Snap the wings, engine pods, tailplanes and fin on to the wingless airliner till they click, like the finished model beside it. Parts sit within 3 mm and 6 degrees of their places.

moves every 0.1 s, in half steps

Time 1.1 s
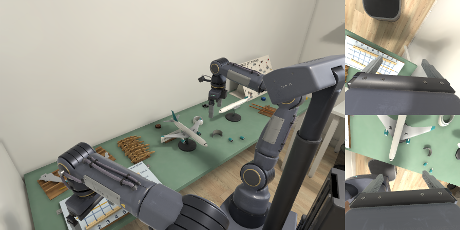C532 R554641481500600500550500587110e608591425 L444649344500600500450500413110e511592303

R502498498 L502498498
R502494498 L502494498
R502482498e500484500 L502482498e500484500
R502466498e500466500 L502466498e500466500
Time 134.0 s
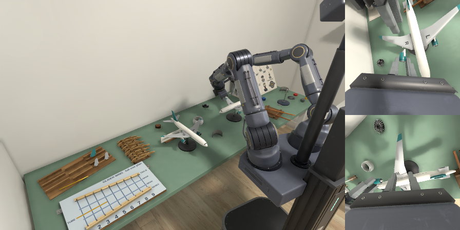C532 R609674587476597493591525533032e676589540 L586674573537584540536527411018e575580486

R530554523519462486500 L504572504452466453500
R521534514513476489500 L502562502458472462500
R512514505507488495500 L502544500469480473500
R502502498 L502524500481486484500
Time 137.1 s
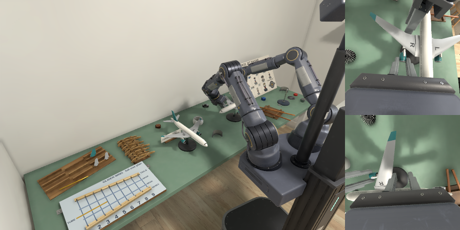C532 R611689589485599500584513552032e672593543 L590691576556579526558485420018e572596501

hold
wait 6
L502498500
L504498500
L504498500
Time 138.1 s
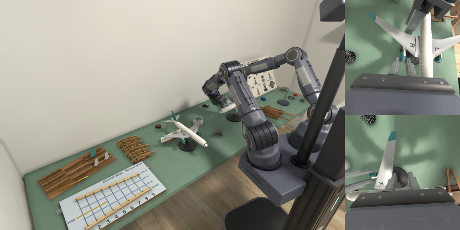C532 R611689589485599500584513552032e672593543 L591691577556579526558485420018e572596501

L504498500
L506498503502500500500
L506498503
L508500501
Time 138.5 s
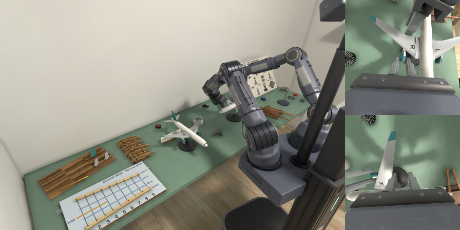C532 R611689589485599500584513552032e672593543 L591691578555579526558486420018e573596501

L506500501500500500500
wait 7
L502498496500500500511
hold
hold
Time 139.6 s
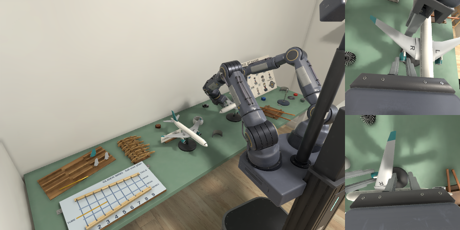C532 R611689589485599500584513552032e672593543 L592691578555579527559486420018e573596501

hold
hold
hold
R502496498 L496496498
R504492500500498500500 L492492497
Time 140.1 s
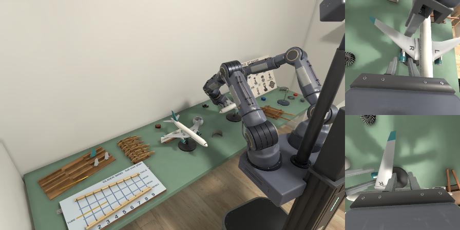C532 R611689589485599500584513552032e672593543 L592691578555579526559485420029e573596501

R504480500 L487480493
R502468500500498500500 L481470488
R493464493502498498538 L473460485
R478468482505500494500 L470454483
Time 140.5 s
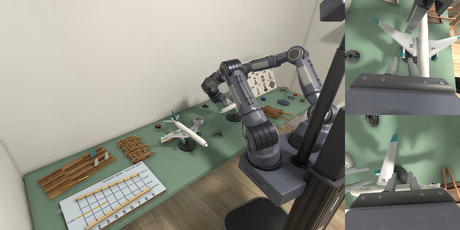C532 R611684589485599500584512554032e672591542 L588685576555579526559486420029e572593498

R463478472507500491500 L470456483
R455490467507500489500 L477468486
R459498470507500489500 L487480493
R470500479507500493500
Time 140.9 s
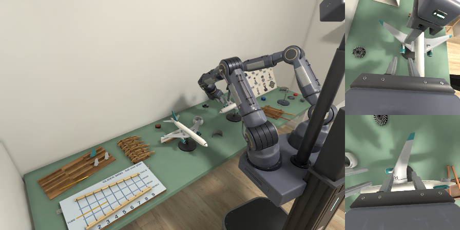C532 R603681584493600505584503554058e664590537 L583678573555579526559486420029e570590495

R483498486504500496500
R495498493 L502500498
R500498498
hold
hold
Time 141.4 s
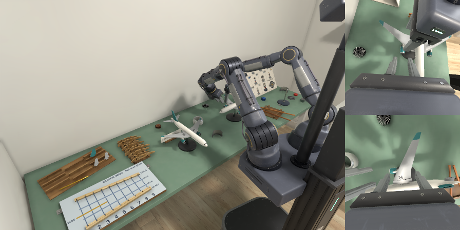C532 R600681582494600507584501554070e661589536 L583678573555579526559486420029e570590495

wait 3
R500506500
R500514500
R498520500500498498500
R498522500
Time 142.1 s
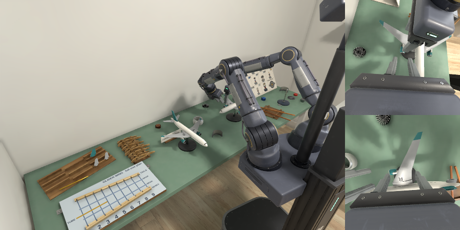C532 R600684582495600507584501554070e660591537 L583678573555579526559486420029e570590495

R500518500
R502512500500500500460
R502506498500500500460
R500502498500500500460
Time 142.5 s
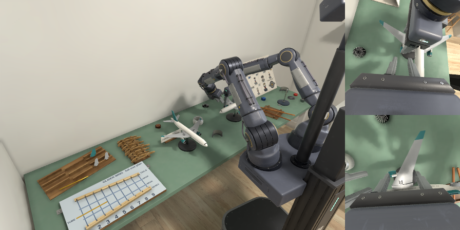C532 R600687583495600507584500555070e659592538 L583678573555579526559486420029e570590495

hold
R500500498500500502460
R502500498502500500460
R502500498502500500460
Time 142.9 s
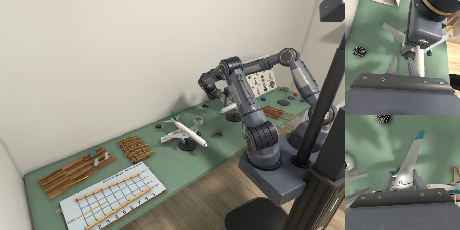C532 R600687583495600507584501554056e659592538 L583678573555579526559486420029e570590495

R502500498500500500460
R502500498500500500460
R502500498500500498500
hold
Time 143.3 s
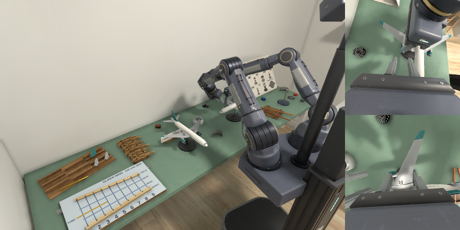C532 R600687583494600507584501554056e659592538 L583678573555579526559486420029e570590495

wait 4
R502500498500500500512
hold
hold
hold
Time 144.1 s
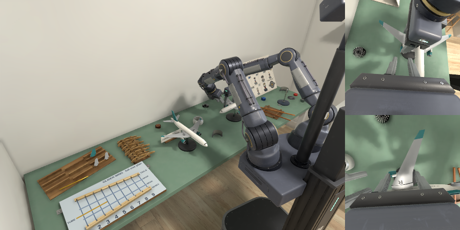C532 R600687583495600507584501554068e659592538 L583678573555579526559486420029e570590495

hold
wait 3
R500490498 L498494496
R502482498 L495486493
R502468500 L489476491
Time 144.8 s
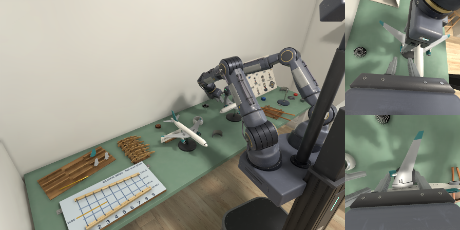C532 R600685583495600507584501554068e660592537 L582677573555579526559486420029e570589494

R503454506500500498473 L489466489
R502434516498500496500 L497450488
R502424524496500496500 L509438487
R499420528494500495500 L523432486
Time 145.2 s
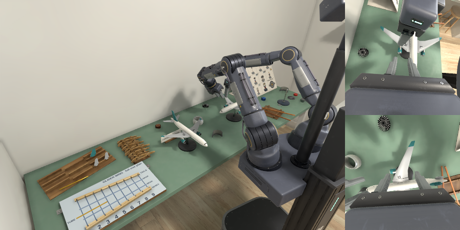C532 R600671587497600505584500554061e661590536 L582666571555579527559486420029e571584489

R497426526494500495500 L531434487
R496442516494500495500 L529448491
R497460506494500497500 L521464494
R498480502 L510480497
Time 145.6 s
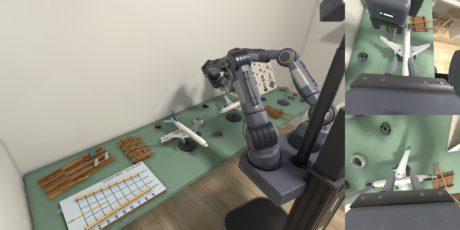C532 R599660590500600501584500554041e658593537 L587656569555579526559486420029e574579484

R500492500498500500500
R502498498 L502498498
hold
hold
hold
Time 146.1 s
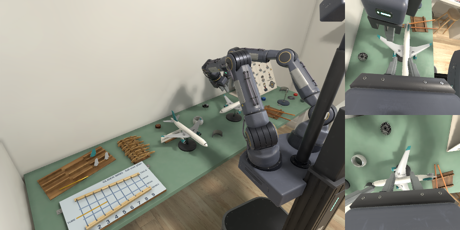C532 R599659590500600500584500554041e657593537 L587656569555579526559486420029e574579484

B500501500
B500506501
B500512502
B500519504
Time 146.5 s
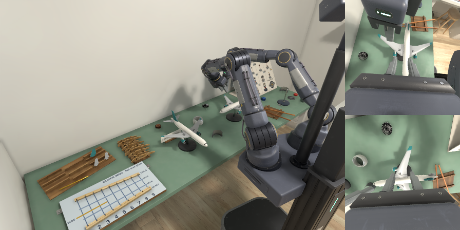C532 R597660589500600500584500555041e655593536 L585656568555579526559486420029e572579482

B499525505
B499531506
B499537507
B499542509
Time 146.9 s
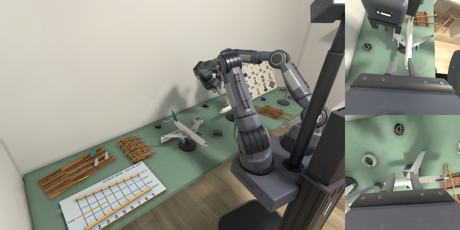C532 R583659583500600500583500556041e642593531 L572656561555579527560486421029e560579475

B499547510
B499553511
B499557511
B499561512
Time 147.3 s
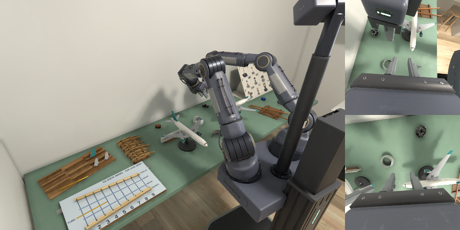C532 R559660571500600500581500559041e619593521 L548656549554579529563486423029e539579463

B499564513
B498568514
B498572514
B498573514
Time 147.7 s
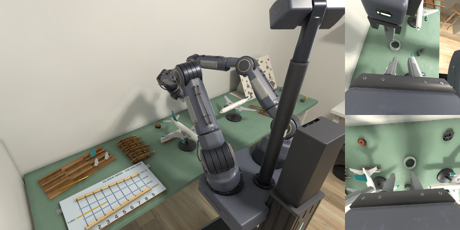C532 R528660555500600500579500562041e591593507 L518656532553579531566486426029e513579446

B498574515
B498573515
B498574515
B498575515
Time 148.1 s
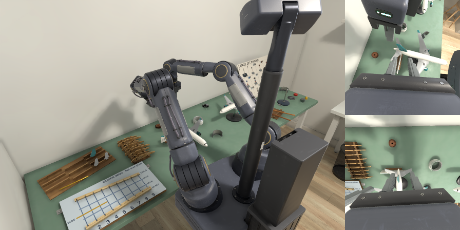C532 R495660535500600500576500565041e559593490 L486656512551579534569486429029e485579426

B498573515
B498574515
B498570514
B499569514
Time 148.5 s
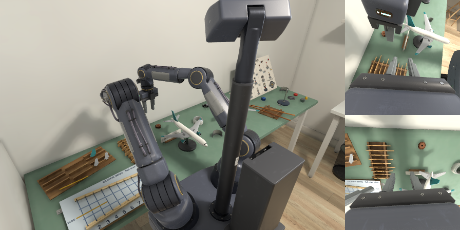C532 R463659514500600500573500568041e530593472 L455656491550579536572485432029e458579405

B499566513
B498561512
B498558512
B499552511
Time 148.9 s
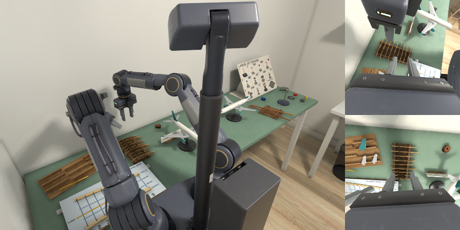C532 R437659495500600500570500571041e505593456 L430656472549579538574485435029e436579386

B499547509
B499542508
B499538508
B500532507
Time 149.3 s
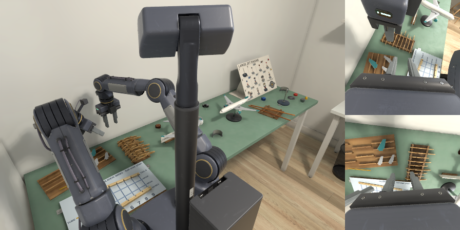C532 R419659482500600500568500573041e488593444 L412656458548579539576486437029e420579372

B500525505
B500519503
B500513502
hold
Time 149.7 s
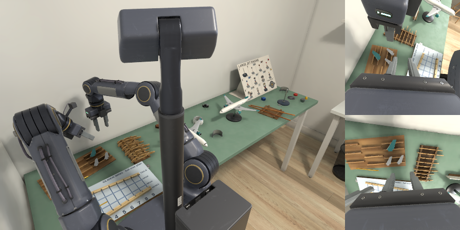C532 R411659475500600500568500574041e480593439 L404656451547579540577485438029e414579366

hold
hold
hold
hold
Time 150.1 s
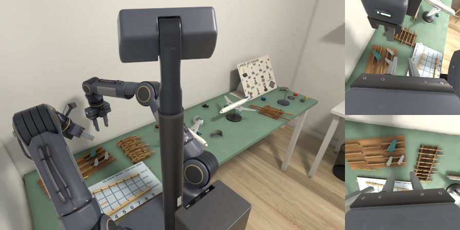C532 R411660475500600500568500574041e480593438 L404656452547579540577486438029e413579366

R500514498
R500532498
R500560496
R496582496500502500500
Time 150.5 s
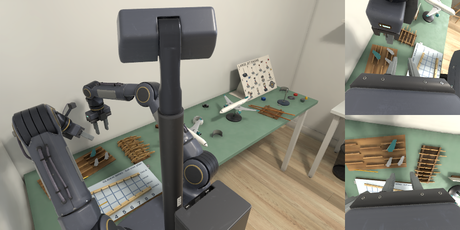C532 R410666475500600500567500574041e479595439 L404656451547579540577486438029e413579366

R494608495
R494618495
R496612496500502500500
R496594496
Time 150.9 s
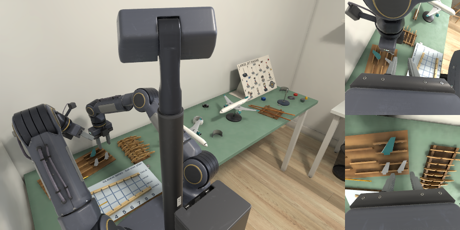C532 R409690474500600500568500573041e474603442 L404656452547579540577486438029e413579366

R498568496
R500542496
R500518498
hold
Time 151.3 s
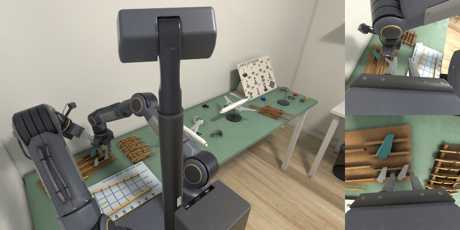C532 R408701474500600500569500573041e472608444 L404656451547579540577486438029e413579365

hold
R502498498
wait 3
R500500498
R500502498
R500506498502502500500
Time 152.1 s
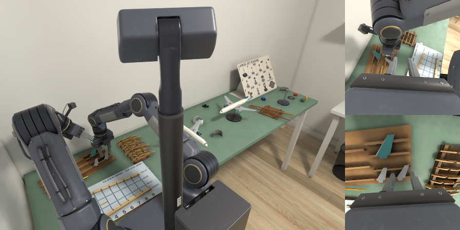C532 R408701474500600500569500573041e472608444 L404656451547579540577486438029e413579365

R502508498
R502508498500502500500
R502510498
R500510498500502500500
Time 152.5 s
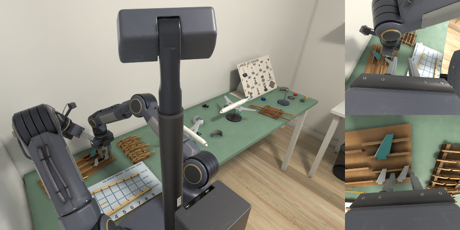C532 R408704474500600500570500572041e471609444 L404656451547579540577486438029e413579365

R500510498
R502508498
R502508500
R502508500
